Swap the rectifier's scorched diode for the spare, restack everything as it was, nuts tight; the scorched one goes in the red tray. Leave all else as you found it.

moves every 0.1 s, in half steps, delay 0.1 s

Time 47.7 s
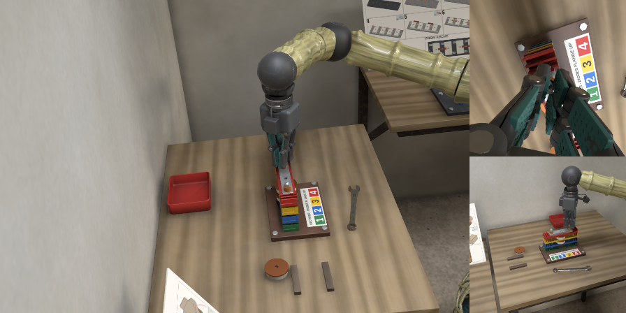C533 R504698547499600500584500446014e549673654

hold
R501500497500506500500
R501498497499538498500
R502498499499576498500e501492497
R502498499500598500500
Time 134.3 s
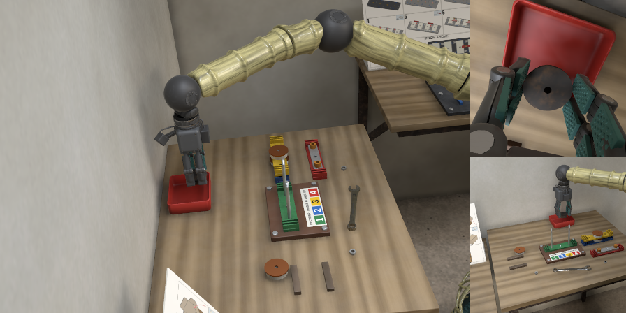C533 R448713560500600500496500600052e546654629

hold
R491508499
R483518500
R482536498500502500500
R485546501
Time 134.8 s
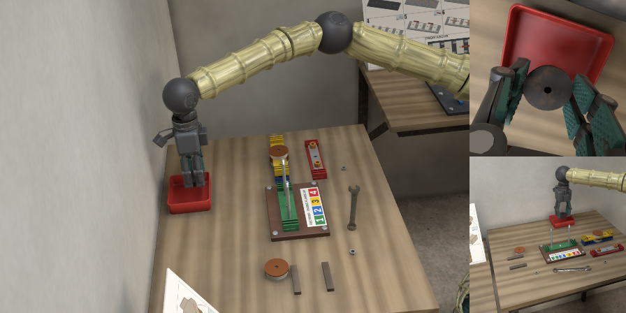C533 R446715560500600500496500600052e545655627

R492542501
R498530501
R502520499e496514506
R502512499
R502506499
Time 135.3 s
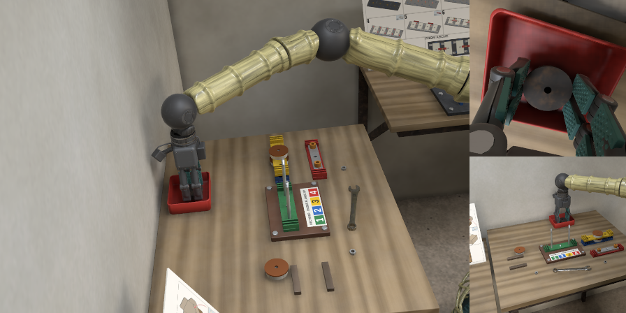C533 R444725560500600500497500600052e543660627

hold
hold
hold
R500500500500500500512
hold
hold
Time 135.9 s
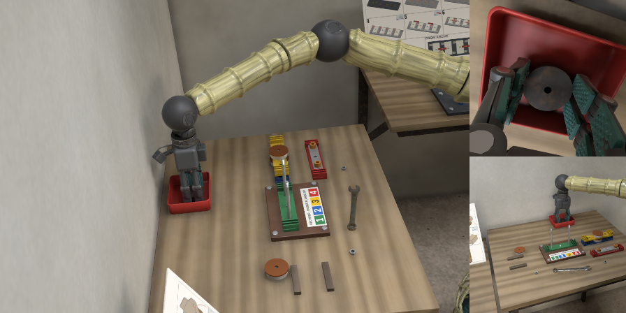C533 R444726560500600500497500600052e543660627

hold
R501498497
R501484497
R501466497
R506452493
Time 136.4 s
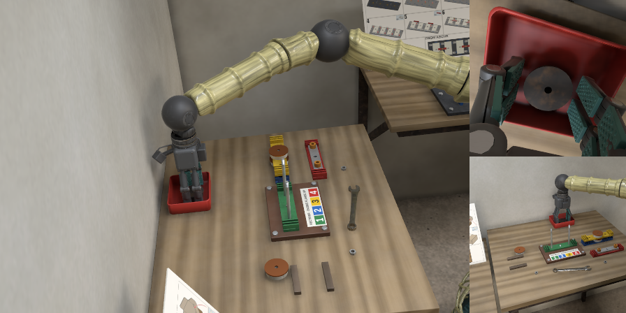C533 R444725560500600500497500600064e543660627

R514450480
R532464454500502500500e505480490
R548480427e503482486
R557490413500502500500e503480480
R562494407e501480474
